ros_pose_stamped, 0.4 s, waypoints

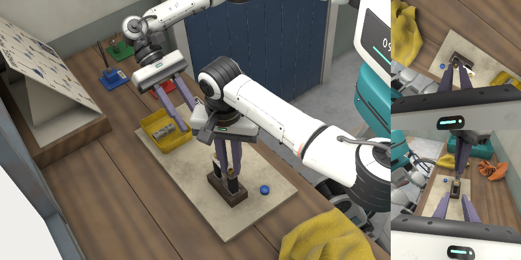R 555 -123 154, -25 75 -62, 95 33 0, 36. L 506 24 134, 0 0 -100, 85 -52 0, 17. Camera 635 570 876, -8 -67 -73, -95 27 -14
right_pose: {position: {x: 0.5547, y: -0.1230, z: 0.1541}, orientation: {x: -0.521, y: -0.732, z: -0.256, w: 0.356}}
right_gripper: {position: 0.0361}
left_pose: {position: {x: 0.5059, y: 0.0241, z: 0.1343}, orientation: {x: 0.873, y: 0.488, z: 0.001, w: 0.002}}
left_gripper: {position: 0.0170}

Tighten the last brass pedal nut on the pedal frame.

right_pose: {position: {x: 0.5547, y: -0.1230, z: 0.1542}, orientation: {x: -0.521, y: -0.732, z: -0.256, w: 0.356}}
left_pose: {position: {x: 0.5060, y: 0.0241, z: 0.1298}, orientation: {x: 0.768, y: 0.640, z: 0.001, w: 0.002}}
